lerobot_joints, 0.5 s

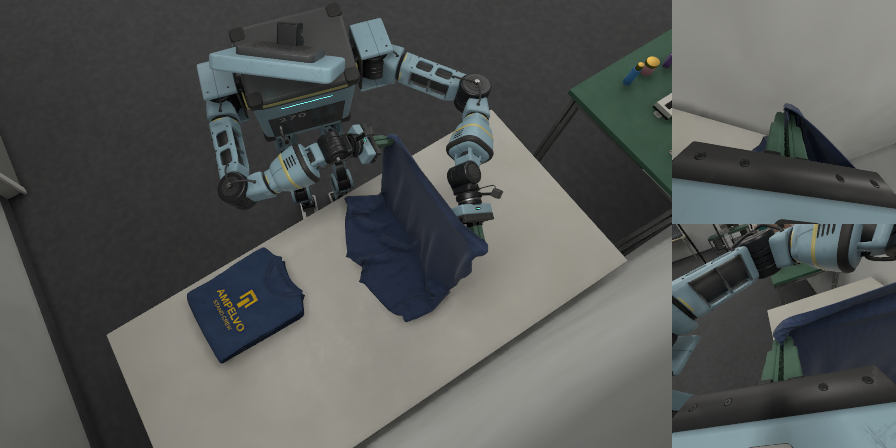R joints 106 7 -72 104 95 -47 -4, 338 208 392, -15 86 -48, 99 17 -1, 3. L joints 107 54 -81 87 -145 33 85, 737 342 398, 97 -11 -21, 1 -87 49, 3. Torso joints 465. Base. Camera 1027 -76 1623, -36 5 -93, 26 96 -5
{"right_j1.pos": 106.1, "right_j2.pos": 7.1, "right_j3.pos": -72.0, "right_j4.pos": 104.2, "right_j5.pos": 95.4, "right_j6.pos": -46.6, "right_j7.pos": -3.5, "right_grip.pos": 3, "left_j1.pos": 107.2, "left_j2.pos": 53.9, "left_j3.pos": -81.0, "left_j4.pos": 86.7, "left_j5.pos": -144.9, "left_j6.pos": 32.9, "left_j7.pos": 84.6, "left_grip.pos": 2, "t1.pos": 465.4, "forward.pos": 0.0, "left.pos": 0.0, "turn_left.pos": 0.0}

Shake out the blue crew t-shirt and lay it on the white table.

{"right_j1.pos": 104.1, "right_j2.pos": 12.8, "right_j3.pos": -69.7, "right_j4.pos": 107.6, "right_j5.pos": 98.8, "right_j6.pos": -49.0, "right_j7.pos": -7.3, "right_grip.pos": 0, "left_j1.pos": 106.1, "left_j2.pos": 48.6, "left_j3.pos": -79.1, "left_j4.pos": 85.3, "left_j5.pos": -148.4, "left_j6.pos": 36.7, "left_j7.pos": 87.0, "left_grip.pos": 0, "t1.pos": 465.3, "forward.pos": -9.8, "left.pos": 34.7, "turn_left.pos": 0.0}
